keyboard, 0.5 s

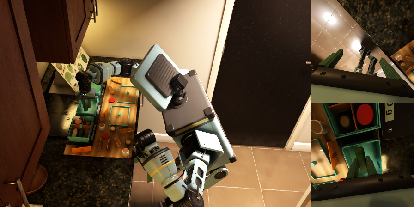R -329 1367 1452, -1 100 -1, -100 -1 2, 23. L 17 1238 906, 0 100 0, -50 0 86, 110. Base. Camera 1446, 4 67 74, 100 -6 0

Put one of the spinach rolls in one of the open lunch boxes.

R> a3 f43 w3 x1
